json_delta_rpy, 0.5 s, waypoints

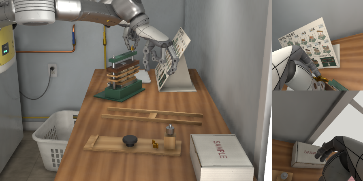R 703 -296 302, 0 0 -100, 86 -51 0, 66, tips 12 10 134, 26 92 136, 7 92 135, -11 44 71. L 616 354 239, 0 -1 -100, -84 -54 1, 3, tips 16 -38 134, 17 -66 135, 7 -48 68, -11 -46 61. Base. Camera 606 -1577 639, 2 95 -31, 100 -2 0

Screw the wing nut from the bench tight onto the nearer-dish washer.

{"right": {"position": {"x": 0.2, "y": -0.5, "z": -0.2}, "rotation": {"roll": -0.1, "pitch": 0.0, "yaw": 0.0}, "thumb": {"thumb_x": -0.3, "thumb_y": -0.6, "thumb_z": 0.0}, "middle": {"middle_x": 0.0, "middle_y": 0.1, "middle_z": 0.0}, "ring": {"ring_x": 0.0, "ring_y": 0.2, "ring_z": -0.4}}, "left": {"position": {"x": 7.0, "y": 70.6, "z": 1.9}, "rotation": {"roll": 0.4, "pitch": 0.0, "yaw": 11.3}, "grip": 0.00, "thumb": {"thumb_x": 0.5, "thumb_y": -12.3, "thumb_z": -3.8}, "index": {"index_x": 2.1, "index_y": 13.2, "index_z": -4.1}, "middle": {"middle_x": -0.1, "middle_y": -0.1, "middle_z": 1.5}, "ring": {"ring_x": 0.0, "ring_y": 0.1, "ring_z": 0.2}}}
